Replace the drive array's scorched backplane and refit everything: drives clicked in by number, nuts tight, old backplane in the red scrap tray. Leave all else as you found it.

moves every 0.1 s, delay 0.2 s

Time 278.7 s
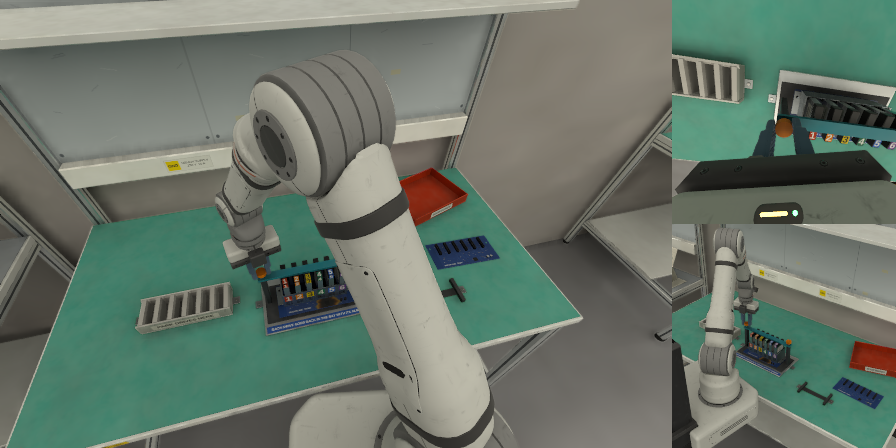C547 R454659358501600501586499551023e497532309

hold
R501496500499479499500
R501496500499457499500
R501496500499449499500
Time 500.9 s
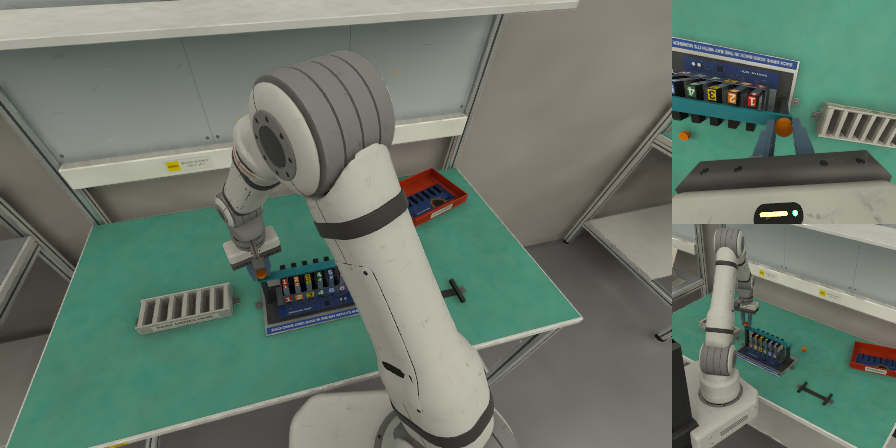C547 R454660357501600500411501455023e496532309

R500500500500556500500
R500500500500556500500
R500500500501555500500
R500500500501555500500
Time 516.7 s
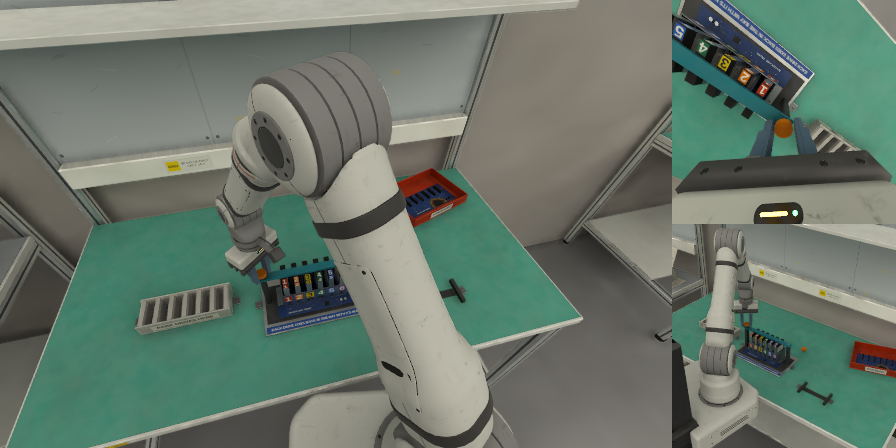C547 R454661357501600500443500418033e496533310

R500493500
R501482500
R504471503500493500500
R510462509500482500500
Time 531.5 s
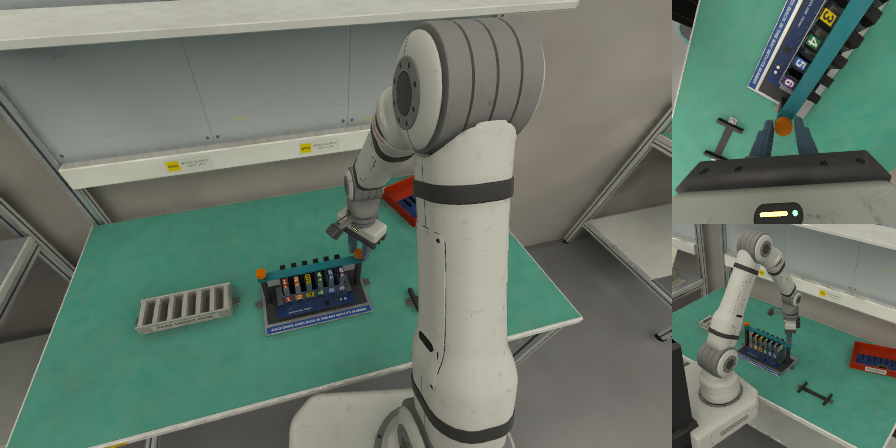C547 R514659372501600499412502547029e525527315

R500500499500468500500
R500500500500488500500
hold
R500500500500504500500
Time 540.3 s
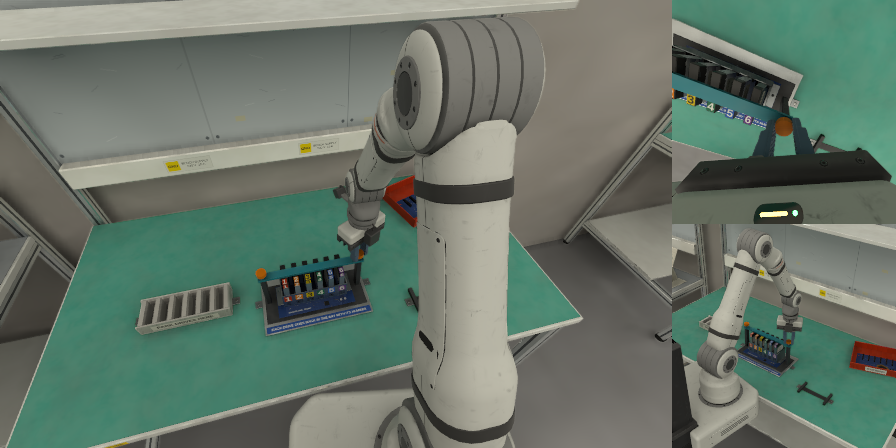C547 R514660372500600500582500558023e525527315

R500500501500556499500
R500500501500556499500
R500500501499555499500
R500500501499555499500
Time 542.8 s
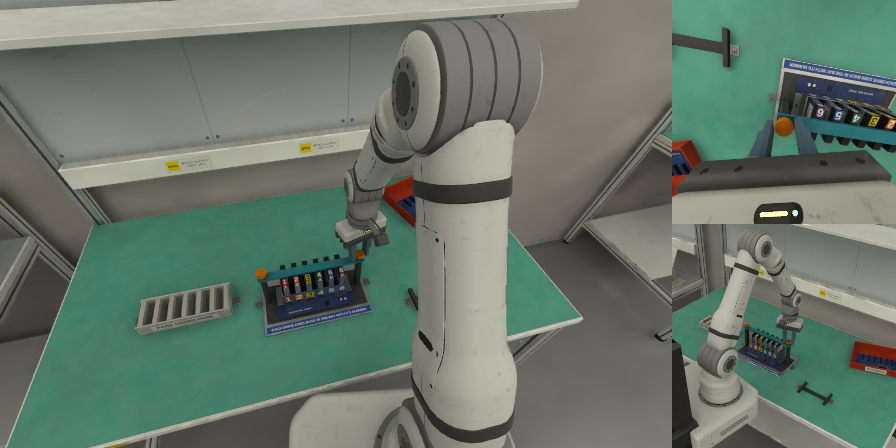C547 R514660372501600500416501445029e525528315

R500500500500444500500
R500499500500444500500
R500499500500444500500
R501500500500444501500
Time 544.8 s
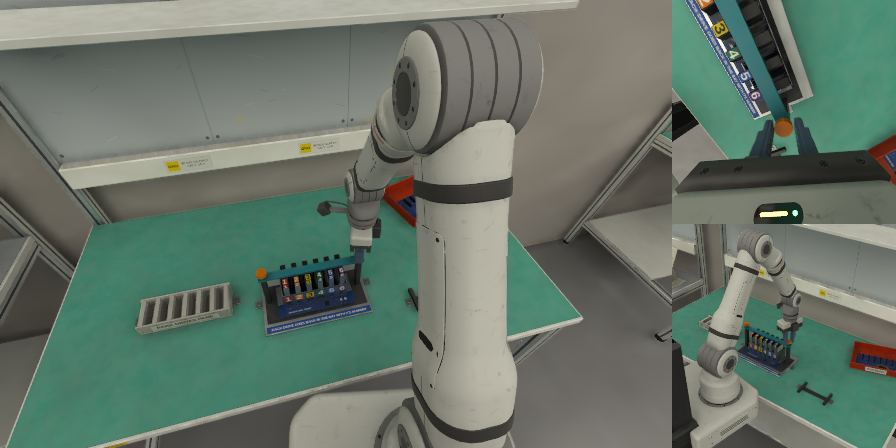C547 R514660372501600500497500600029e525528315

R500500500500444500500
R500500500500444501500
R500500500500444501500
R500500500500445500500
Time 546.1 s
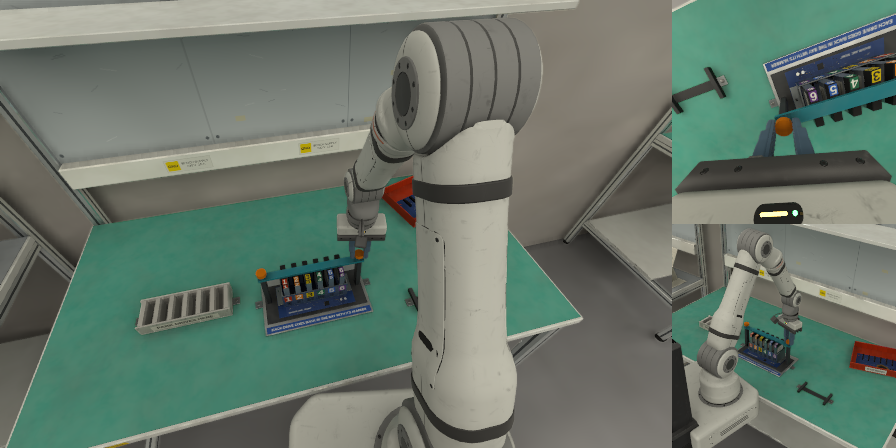C547 R514660372501600500400501499023e525528315

R500500500500555500500
R500500500500556500500
R499500500500556499500
R499500500500555499500
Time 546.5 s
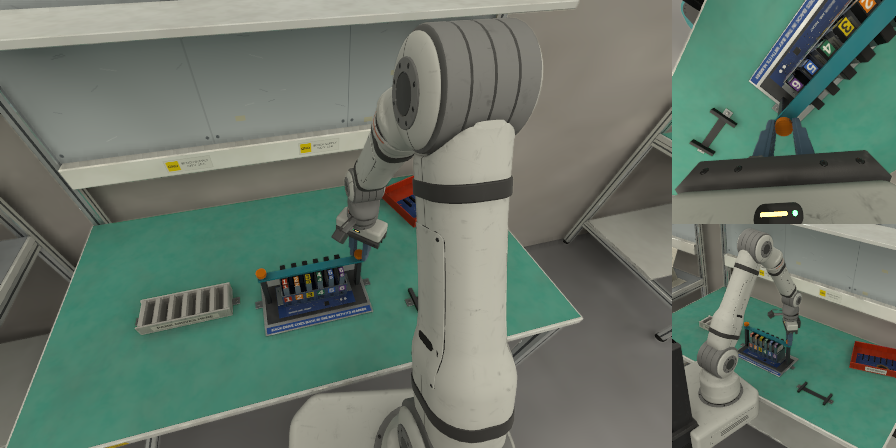C547 R515660372501600499420501560023e525528315

R499500500501555499500
R499500500500556499500
R499500500500556499500
R499500501500556499500
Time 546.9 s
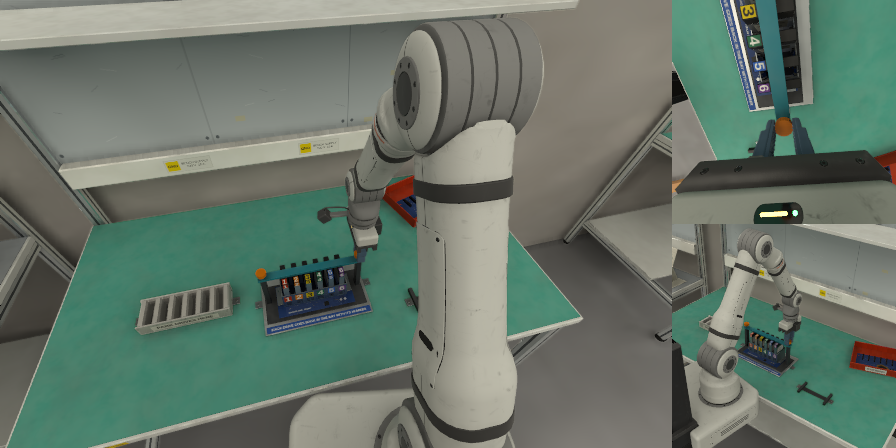C547 R515660372500600499491501600023e525528315

R499500501500556499500
R499500501500555499500
R499500501500555498500
R500500501500556498500
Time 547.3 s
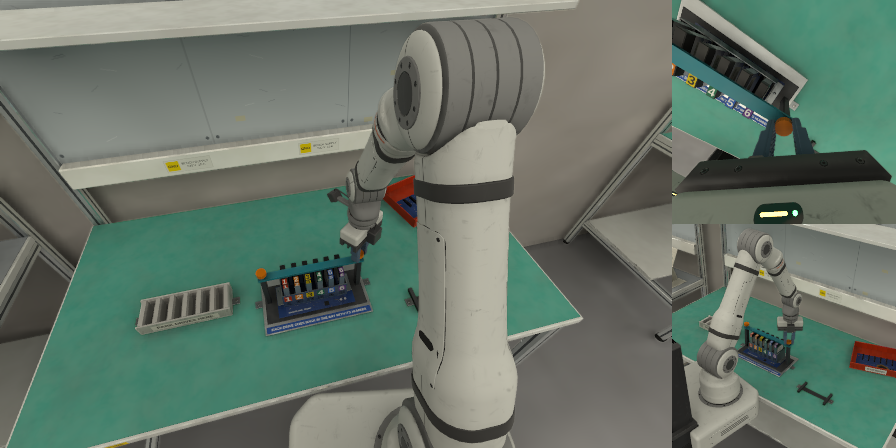C547 R514660372500600500568501573023e525528315

R500500501500556499500
R500501501500555499500
R500501501500555498500
R500501501499556498500
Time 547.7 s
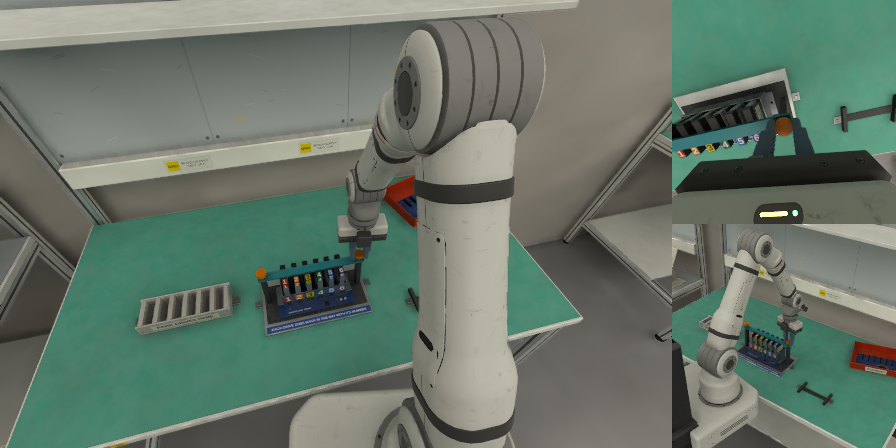C547 R514660371500600500599500488023e526527315

R501501501499556499500
R501501501499555499500
R501501501499555499500
R501501501499556499500
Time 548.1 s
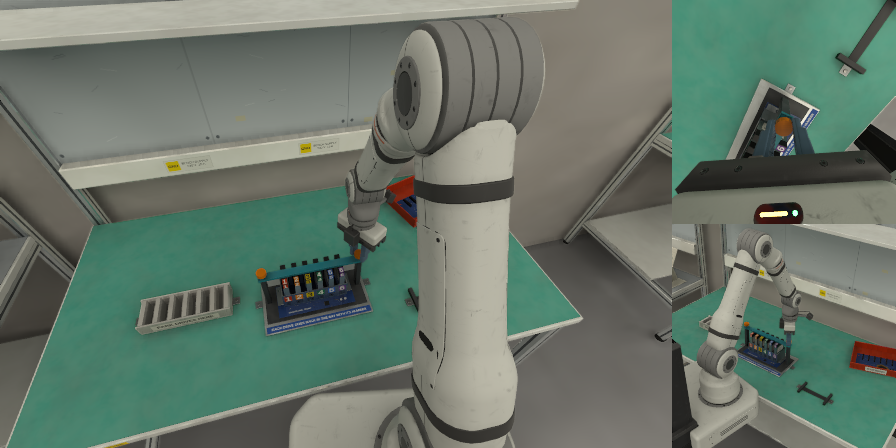C547 R514660372500600500566500425023e526527315

R501501501499556499500
R501501500499556499500
R501501500499556499500
R501501500499557500500
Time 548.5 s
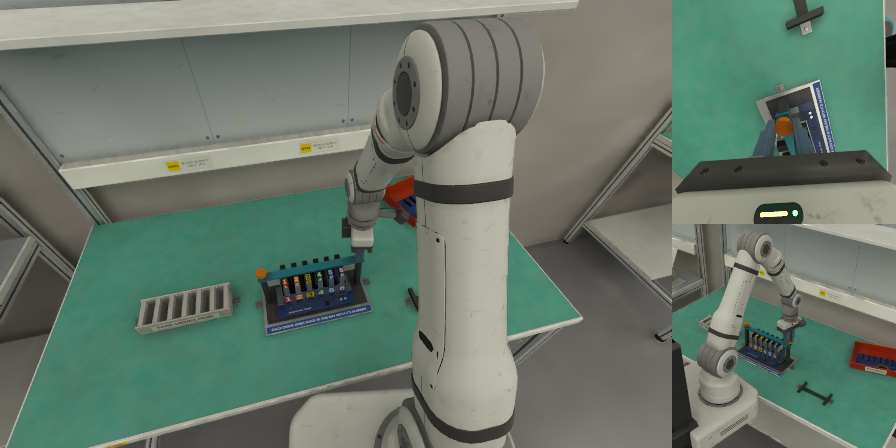C547 R514660372500600501489501401023e525527315

R501501500499558500500
R501501500499546500500
R501501500499524500500
R500501500500509500500
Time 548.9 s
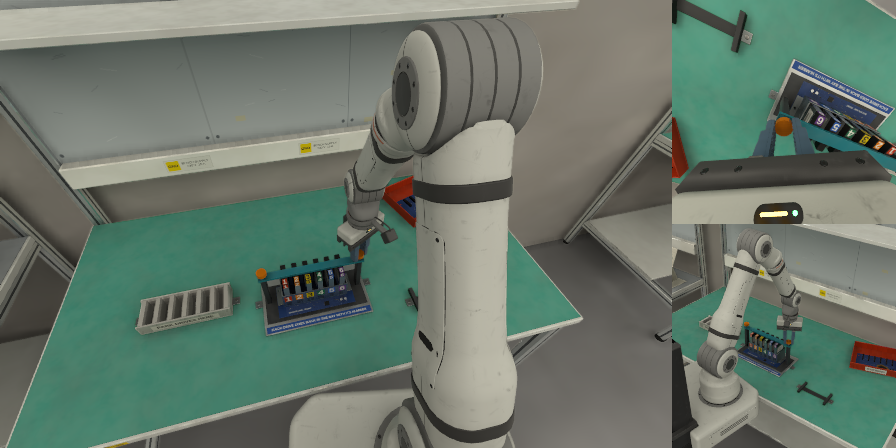C547 R514660372501600500420501440023e525528315

hold
hold
R500501500500502500510
R500501500500502500506
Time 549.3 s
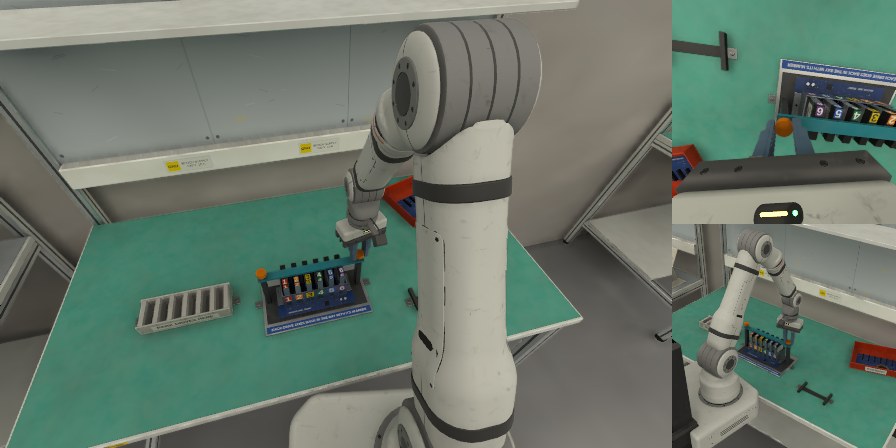C547 R514660372501600499410500456023e525528316

hold
hold
R500500500500489500500
R500499500500468500500
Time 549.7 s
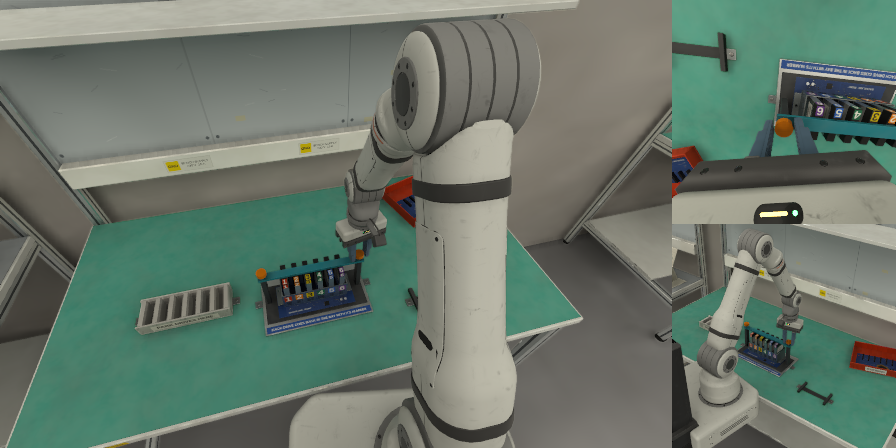C547 R514660372501600499410500457029e525528316

R500499500500453500500
R500500500500448501500
R500500500500447501500
R500500500500447500500
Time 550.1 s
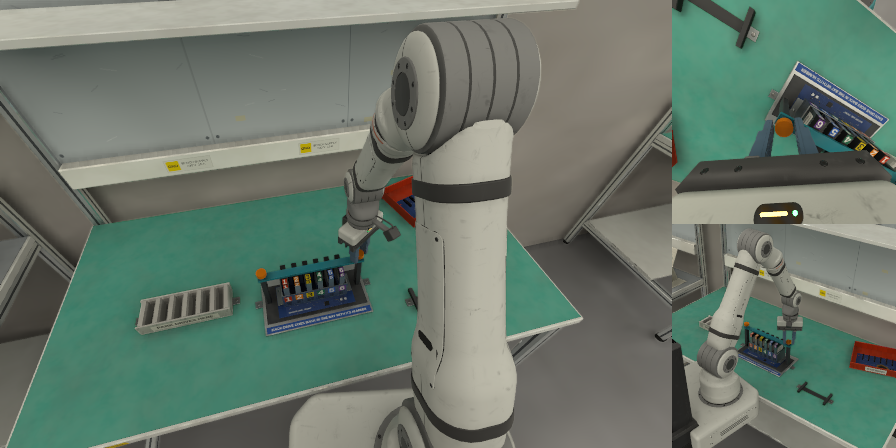C547 R514660372501600499442500419029e525528316

R500500500500447500500
R500500500500447500500
R501500500499447500500
R500499500499447500500
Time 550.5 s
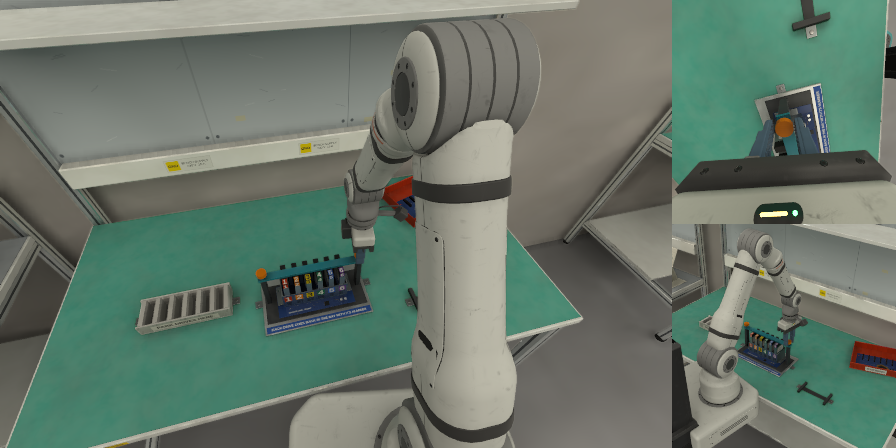C547 R514660372501600500518500402029e525528316

R500500500500448501500
R500500500500448501500
R500500500500447500500
R500500500500447500500
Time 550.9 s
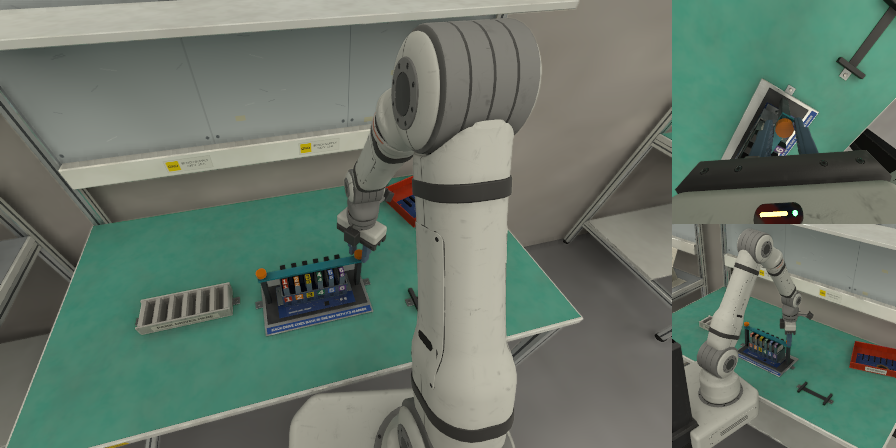C547 R515660372501600500582499443029e525528316

R500500499499459500500
R500499499499480500500
R500499500500495500500
hold
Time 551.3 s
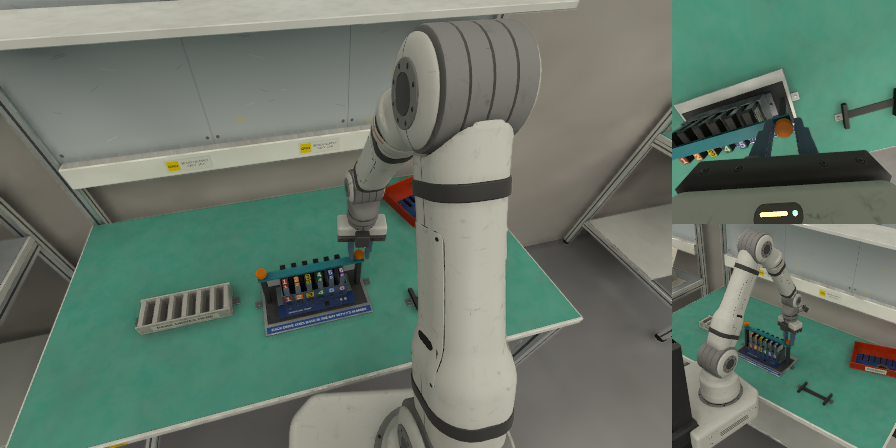C547 R514660372501600499600499506029e525528316

R500500500500500500471
hold
hold
hold
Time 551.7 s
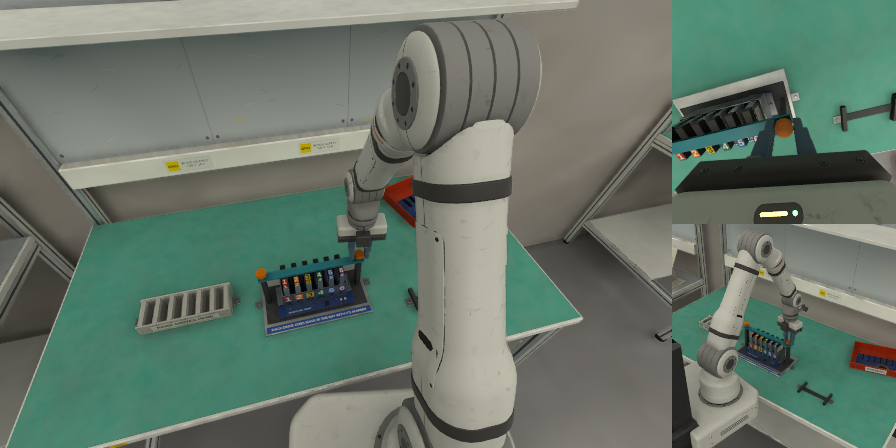C547 R514660372501600499600499508024e525528316

R500500500500512500500
R500500500500533500500
R500500500501549500500
R500500500501556499500
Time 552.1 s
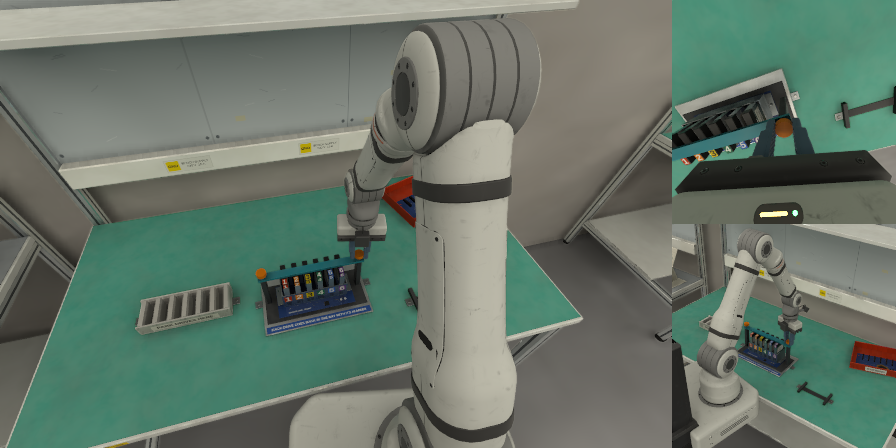C547 R514660372501600499600499496023e525528316

R500500499500556499500
R500500500500556500500
R500500500500556500500
R500500500500557500500
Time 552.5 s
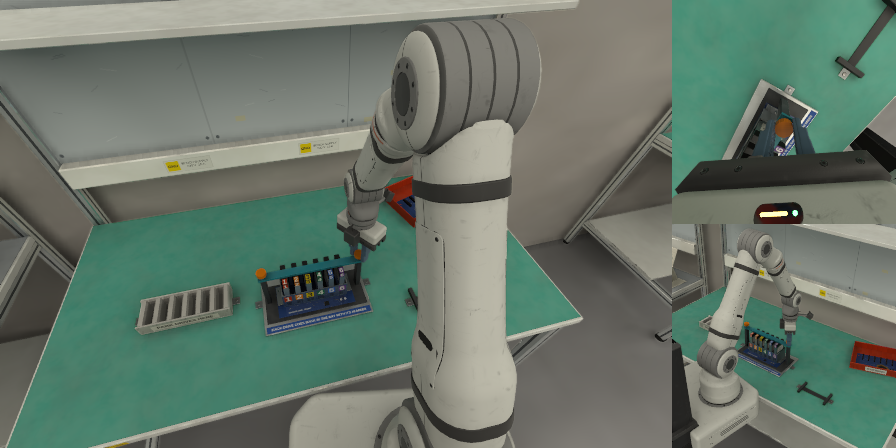C547 R515660372501600499569499428024e525528315

R499500500501557500500
R499500500501556499500
R500500501500556499500
R500501500500557500500
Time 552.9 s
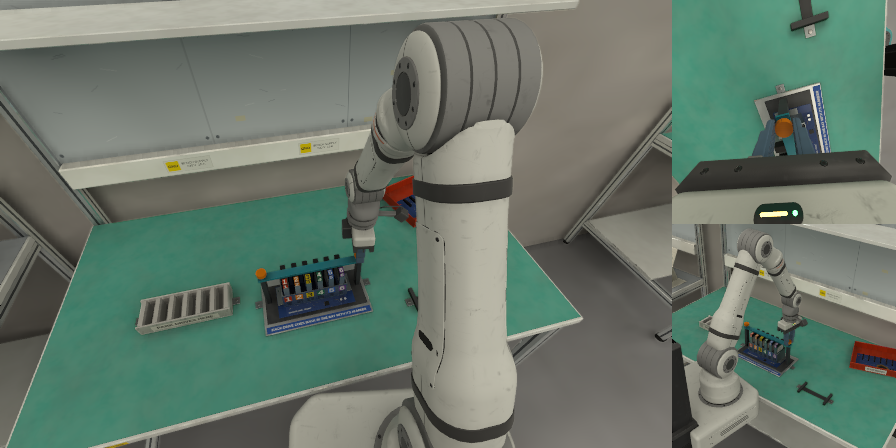C547 R514660372501600500496500400024e525528316

R500501500501557500500
R500501500500556500500
R500500500500544500500
R501500500500524500500
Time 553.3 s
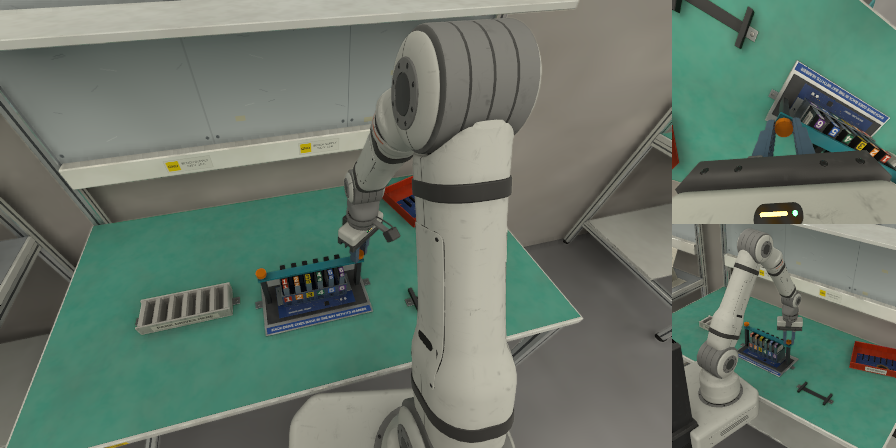C547 R514660372501600500426500433024e525528316

hold
hold
R500500500500503500510
hold
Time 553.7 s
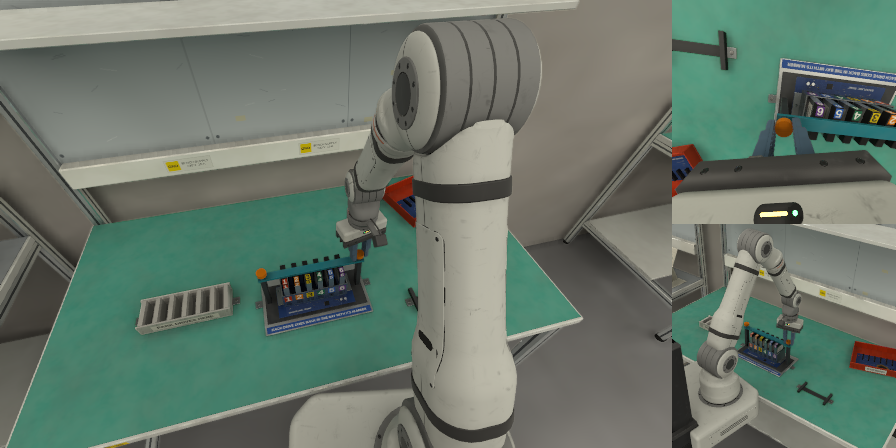C547 R514660372500600499410500456023e525528316

hold
hold
R500498500
R500487500
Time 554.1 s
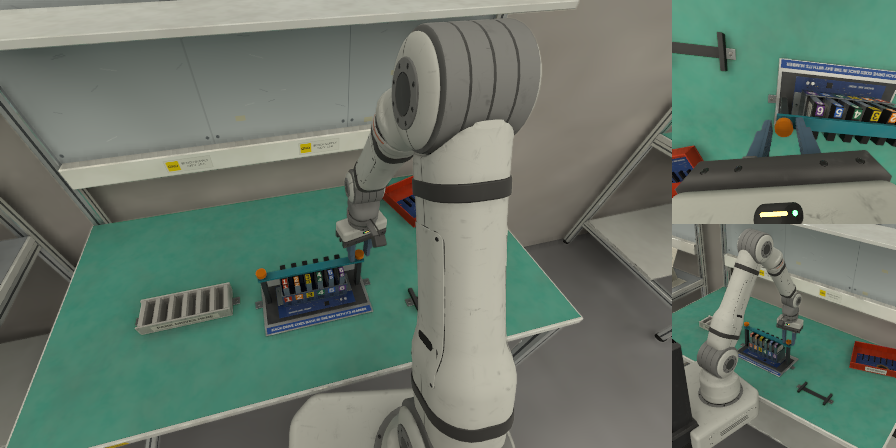C547 R514660372500600499409500458033e525528316

R500473498
R502460490
R504453482500500500527
R505462477
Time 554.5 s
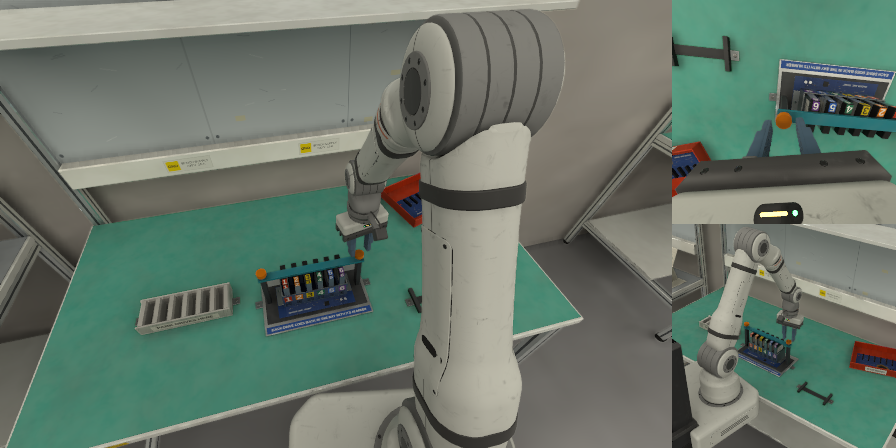C547 R515652371500600500409500458033e526525311

R504476478
R502489487
hold
R500500500
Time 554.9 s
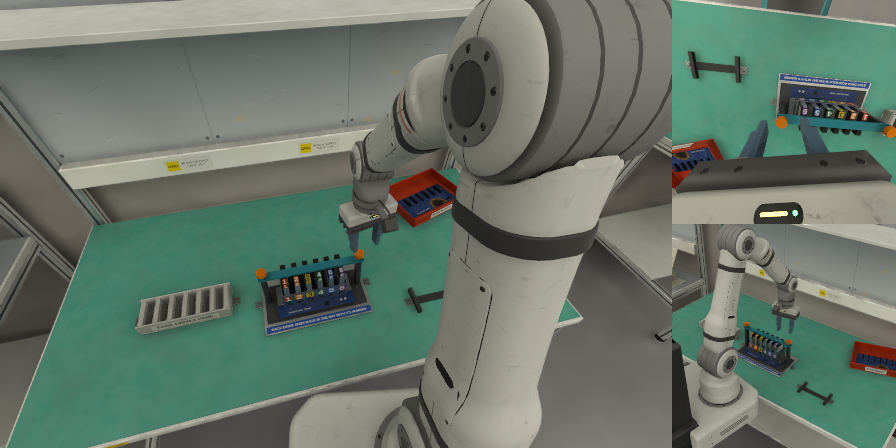C547 R516638362500600500409500458050e529518294

hold
hold
hold
hold
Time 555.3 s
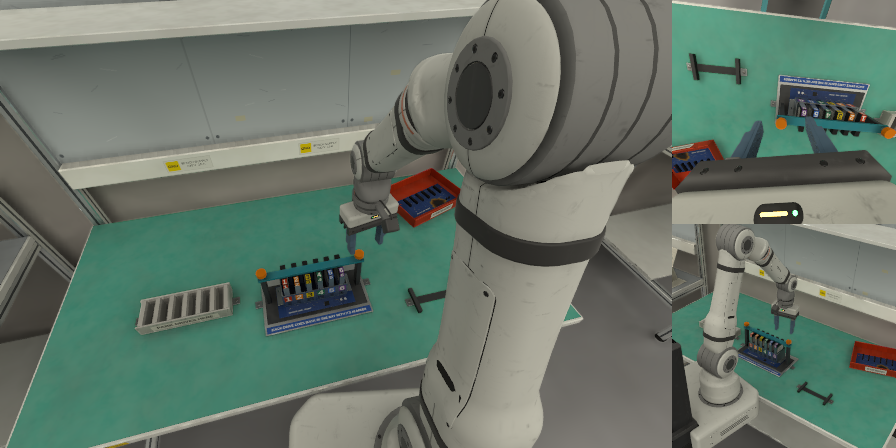C547 R516638362501600500409500458060e530518293

hold
hold
hold
hold
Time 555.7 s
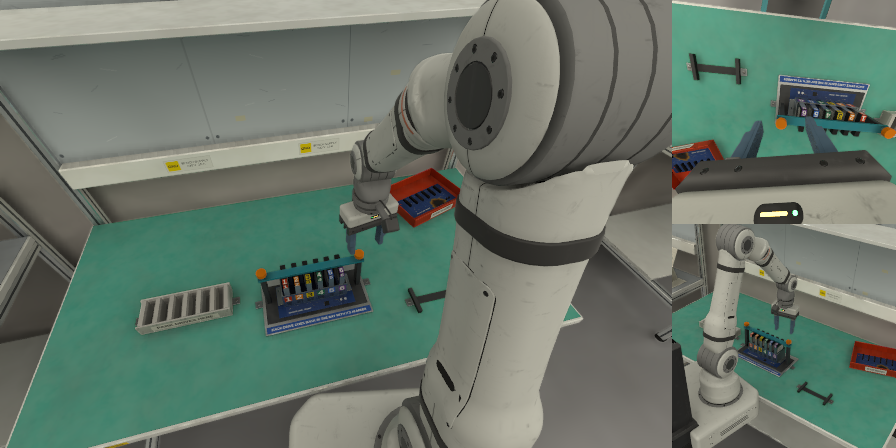C547 R516638362501600500409500458060e530518293

hold
hold
hold
hold
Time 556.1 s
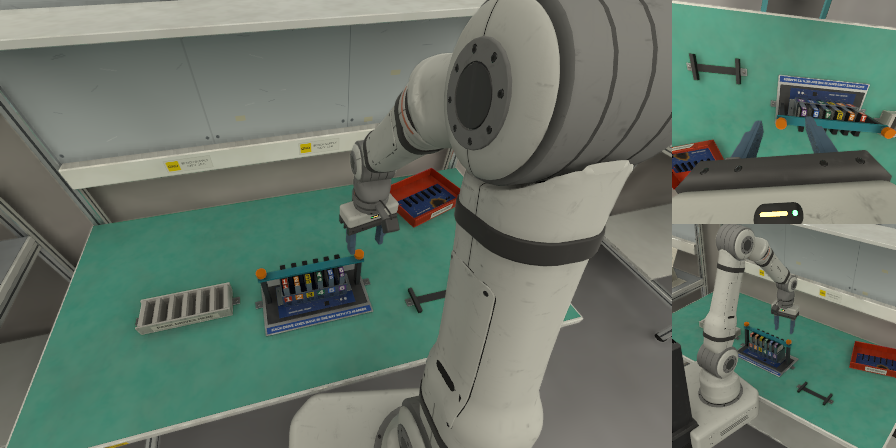C547 R516638362501600500409500458060e530518293

done
